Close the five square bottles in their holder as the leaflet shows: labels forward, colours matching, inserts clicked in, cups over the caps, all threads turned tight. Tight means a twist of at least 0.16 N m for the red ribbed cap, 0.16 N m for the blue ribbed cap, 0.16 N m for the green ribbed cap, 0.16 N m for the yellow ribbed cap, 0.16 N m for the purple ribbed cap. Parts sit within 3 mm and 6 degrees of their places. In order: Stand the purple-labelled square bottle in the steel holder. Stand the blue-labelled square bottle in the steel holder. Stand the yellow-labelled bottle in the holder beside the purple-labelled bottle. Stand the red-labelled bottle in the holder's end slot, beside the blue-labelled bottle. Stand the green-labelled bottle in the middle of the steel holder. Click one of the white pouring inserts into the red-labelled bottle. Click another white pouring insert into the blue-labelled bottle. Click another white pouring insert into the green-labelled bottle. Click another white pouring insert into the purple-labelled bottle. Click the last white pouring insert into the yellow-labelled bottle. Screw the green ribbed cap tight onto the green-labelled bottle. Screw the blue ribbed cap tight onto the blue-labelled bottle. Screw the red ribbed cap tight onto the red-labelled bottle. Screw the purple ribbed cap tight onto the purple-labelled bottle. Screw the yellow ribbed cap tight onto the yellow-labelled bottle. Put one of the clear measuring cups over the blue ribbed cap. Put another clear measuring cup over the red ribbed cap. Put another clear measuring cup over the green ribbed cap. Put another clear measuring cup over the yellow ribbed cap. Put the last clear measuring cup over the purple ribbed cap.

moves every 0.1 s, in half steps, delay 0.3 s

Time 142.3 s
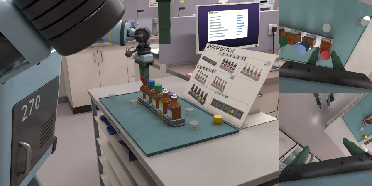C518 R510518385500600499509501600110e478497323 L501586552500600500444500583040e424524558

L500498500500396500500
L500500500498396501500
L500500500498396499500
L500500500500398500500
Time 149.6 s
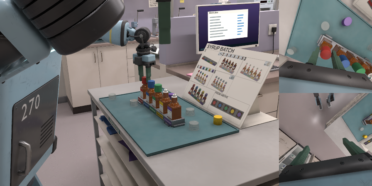C518 R510519385500600499509501600110e478498323 L501587553500600500563500422040e424523558

hold
L500500500500508500500
L500500500500544500500
L500500500500582500500
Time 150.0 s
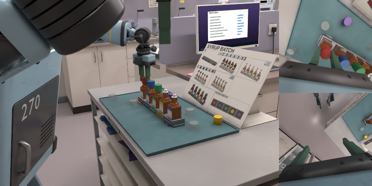C518 R510519385500600499509501600110e478498323 L501587553500600500563500422031e424523558

L500500500500600500500
L500500500500602500500
L500500500500604500500
L500500500500604500500
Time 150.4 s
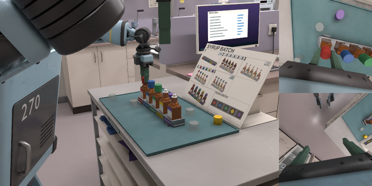C518 R510519385500600499509501600110e478498323 L501587553500600500518500402031e424523558

L500500500502604499500
L500500500502604499500
L500500500500604500500e498506501
L500500500500604500500
